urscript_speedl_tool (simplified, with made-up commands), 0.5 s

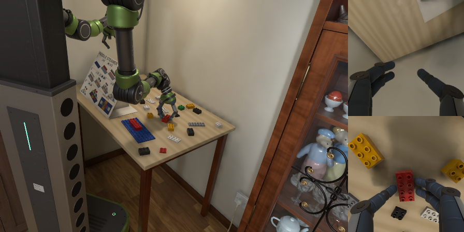R 29 673 1215, 2 100 -1, -91 2 41, 35, tips 0 -26 145, 12 26 146, -12 26 146. L -373 418 1662, 10 93 36, -99 13 -7, 44, tips 0 31 145, 12 -30 147, -12 -30 147. Base. Camera 698, 5 48 88, 99 -11 0

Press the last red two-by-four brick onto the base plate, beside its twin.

right: speedl(in_tool([0.000, 0.000, 0.000, 0.00, 0.00, 0.00]), a=5)
right: rq_move(221)
right: set_thumb([0.000, 0.025, -0.007])
right: set_index([0.000, -0.020, -0.005])
right: set_middle([0.000, -0.019, -0.005])
left: speedl(in_tool([0.000, 0.000, 0.000, 0.00, 0.00, 0.00]), a=5)
left: rq_move(165)
left: set_thumb([0.000, 0.000, 0.000])
left: set_index([0.000, 0.000, 0.000])
left: set_middle([0.000, 0.000, 0.000])
set_base([0.000, 0.000, 0.000])
